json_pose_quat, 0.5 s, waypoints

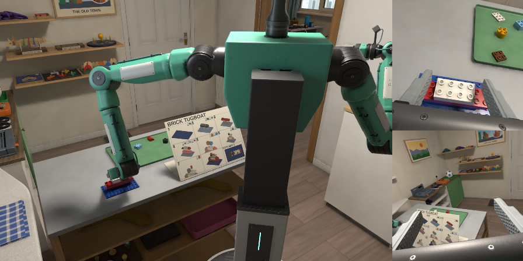R 429 -289 1396, 34 94 -7, 94 -34 -2, 110. L 65 651 886, 60 55 -58, 67 -74 -1, 77. Base. Camera -1009 79 1700, 87 16 -46, 18 -98 -1
{"right": {"position": [0.429, -0.289, 1.396], "rotation": [0.397, -0.604, -0.413, -0.554], "gripper": 0.110}, "left": {"position": [0.065, 0.651, 0.886], "rotation": [0.167, -0.830, -0.316, -0.428], "gripper": 0.077}, "base": [0.000, 0.000, 0.000]}

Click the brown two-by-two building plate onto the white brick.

{"left": {"position": [0.144, 0.655, 0.896], "rotation": [0.166, -0.832, -0.415, -0.328], "gripper": 0.056}}
